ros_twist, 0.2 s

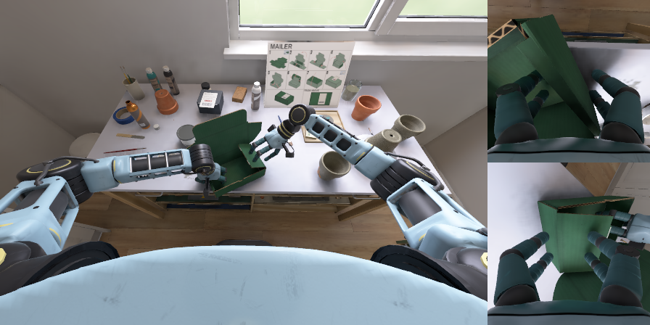R 474 -57 846, -17 56 -81, -41 71 57, 54, tips 19 -36 131, 19 35 131, -19 34 131, -19 -34 131. L 407 135 772, 19 2 -98, -2 100 2, 65, tips 18 40 131, 19 -41 132, -19 -41 131, -19 41 131. Base. Head 1 60. Camera 117 2 1394, 51 0 -86, 1 -100 0

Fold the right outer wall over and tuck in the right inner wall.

right_twist: {linear: {x: 0.010, y: 0.021, z: -0.016}, angular: {x: 0.25, y: -0.48, z: -0.46}}
right_gripper: {position: 0.059}
right_thumb: {thumb_x: 0.000, thumb_y: -0.033, thumb_z: 0.005}
right_index: {index_x: 0.000, index_y: 0.061, index_z: 0.005}
right_middle: {middle_x: 0.000, middle_y: 0.062, middle_z: 0.005}
right_ring: {ring_x: 0.000, ring_y: -0.062, ring_z: 0.005}
left_twist: {linear: {x: 0.000, y: 0.000, z: 0.000}, angular: {x: 0.00, y: 0.00, z: 0.00}}
left_gripper: {position: 0.050}
left_thumb: {thumb_x: 0.000, thumb_y: 0.000, thumb_z: 0.000}
left_index: {index_x: 0.000, index_y: 0.000, index_z: 0.000}
left_middle: {middle_x: 0.000, middle_y: 0.000, middle_z: 0.000}
left_ring: {ring_x: 0.000, ring_y: 0.000, ring_z: 0.000}
cmd_vel: {linear: {x: 0.000, y: 0.000}, angular: {z: 0.00}}
head: {pan: 0.00, tilt: 0.00}
